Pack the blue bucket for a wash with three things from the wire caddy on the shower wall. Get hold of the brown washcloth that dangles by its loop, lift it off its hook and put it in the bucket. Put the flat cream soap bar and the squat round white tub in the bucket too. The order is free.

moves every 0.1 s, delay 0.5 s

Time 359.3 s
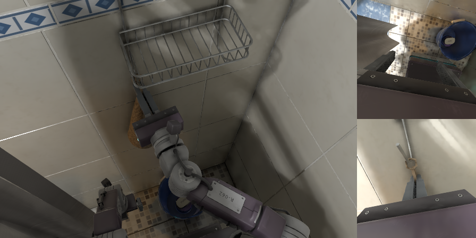C563 R474659358457500590590500543003e558675268 L450794303500600500594500533110e463680261

R508474477
R508473478
R508472478
R508473476
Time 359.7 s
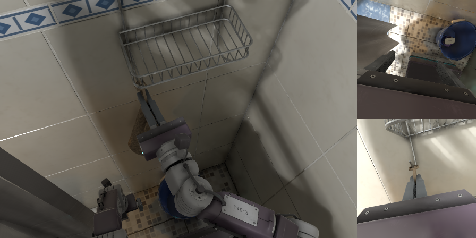C563 R479651346457500590590500543003e563675266 L450794303500600500594500533110e463680261

R509475474
R508482477
R506488483
R504494491
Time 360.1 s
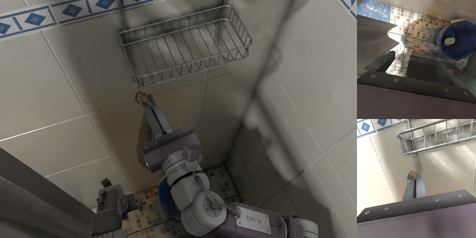C563 R482640336457501590590500543003e564675267 L450794303500600500594500533110e463680261

R501497497
R500499500
hold
hold
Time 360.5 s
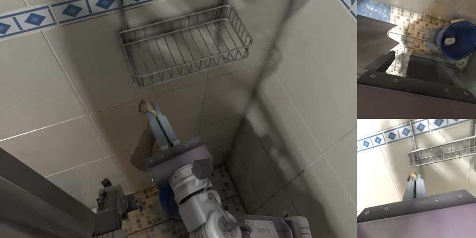C563 R486632326457501590590500543003e561675268 L450794303500600500594500533110e463680261

hold
hold
hold
hold
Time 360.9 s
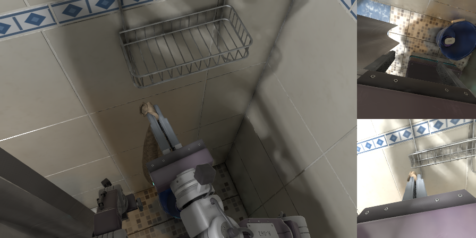C563 R486631325457500590590500543003e560675268 L450794303500600500594500533110e463680261

hold
hold
hold
hold
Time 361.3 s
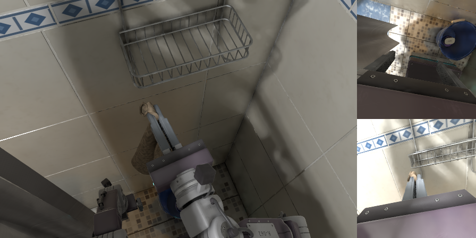C563 R486630325457500590590500543003e560675268 L450794303500600500594500533110e463680261

hold
hold
hold
hold
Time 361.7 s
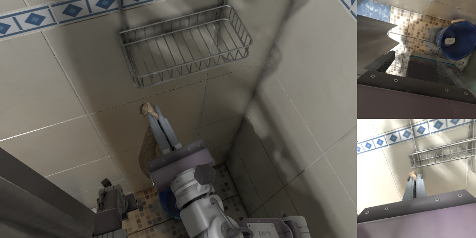C563 R486631325457500590590500543003e560675268 L450794303500600500594500533110e463680261

hold
hold
hold
R500509503499501498500
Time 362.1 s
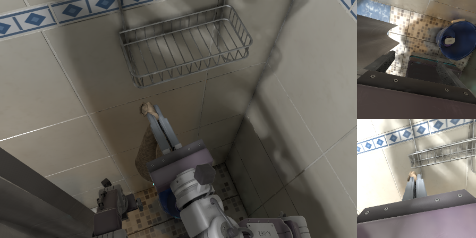C563 R486631325457500590590500543003e560675268 L450794303500600500594500533110e463680261

R499520506497501496500
R499529509494501494500
R499536510493501492500
R499544512492501490500
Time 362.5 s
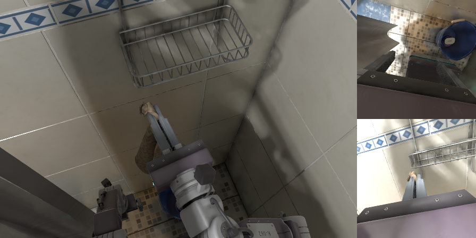C563 R486631325457500590590500543003e560675268 L450794303500600500594500533110e463680261

R500550513490501489500
R501554513489501488500
R502555513489501488500
R503555512489501489500
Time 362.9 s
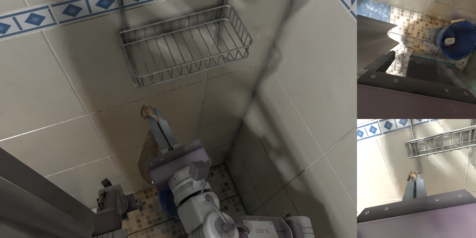C563 R486640328458508591591496542003e562675268 L450794303500600500594500533110e463680261

R503556511489501490500
R504556510489501490500
R505556509489500490500
R506555508488500491500
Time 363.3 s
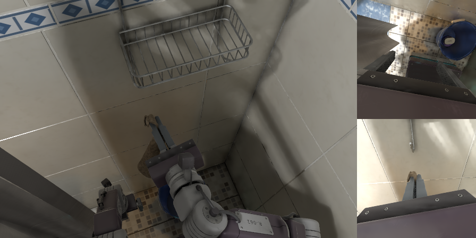C563 R485662333462526589590488542003e566675268 L450794303500600500594500533110e463679261

R506555508488500491500
R507555507488500492500
R507555506488500493500
R508555505488499493500
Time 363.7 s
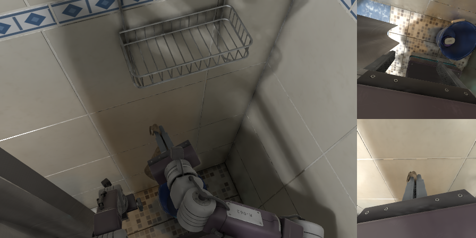C563 R487686338468545584588481543003e567676266 L450794303500600500594500533110e463679261

R509555504488499493500
R510554503488500494500
R510554503488500495500
R510554502488499496500
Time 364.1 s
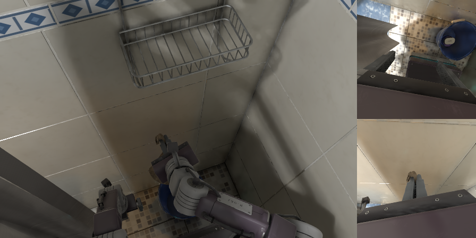C563 R489710342475562574586479547003e565675265 L450794303500600500594500533110e463679261

R511554501488499496500
R512554500488500496500
R512552500488500497500
R512548499489500498500
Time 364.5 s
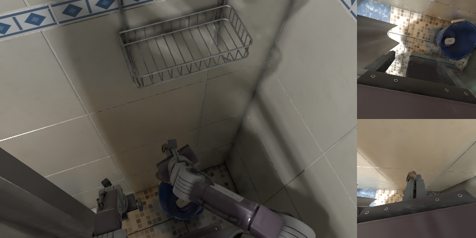C563 R493734344481576562584480551003e560675267 L450794303500600500594500533110e463679261

R511543498491500498500
R510536497493500499500
R509529497494500499500
R507521498496500499500
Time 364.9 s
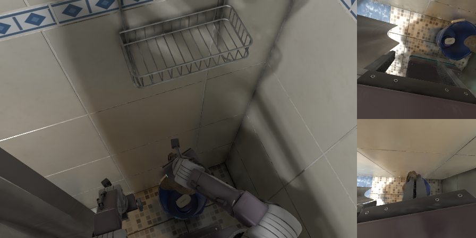C563 R498758345485587547583485554003e553675272 L450794303500600500594500533110e463679261

R504514499497499500500
R502507499
hold
R500499499500500500500
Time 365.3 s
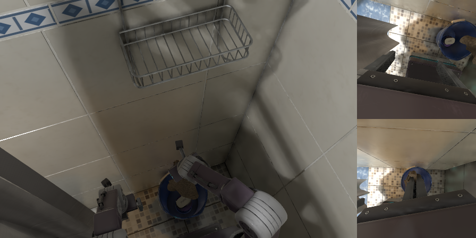C563 R502776344488593536583490556003e547677280 L450794303500600500594500533110e463679261

hold
hold
hold
hold
